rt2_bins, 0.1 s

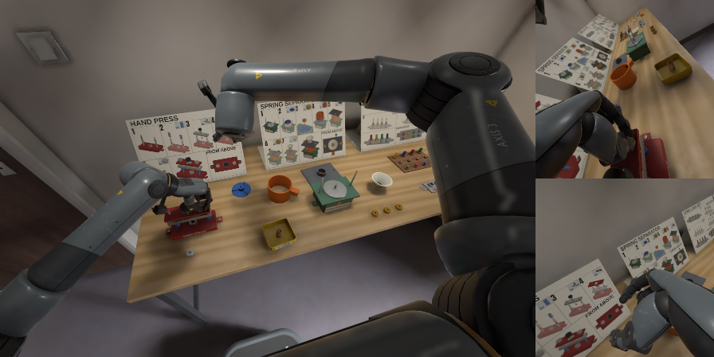R 635 -17 319, 47 53 -71, 60 -78 -18, 27, tips 17 17 123, 26 76 125, 6 44 75, -13 40 66. L 544 96 117, -1 -1 -100, -40 92 -1, 0, tips 19 -37 122, 24 -48 120, 6 -45 63, -13 -42 57. Base. Head -14 47. Camera 123 -20 657, 66 -17 -73, -25 -97 0

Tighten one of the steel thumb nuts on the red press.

0 128 128 128 128 128 128 185 128 128 128 128 128 128 128 128 128 128 128 128 124 127 128 129 128 128 255 127 135 131 128 121 131 128 128 130 128 128 130 128 128 128 128 128
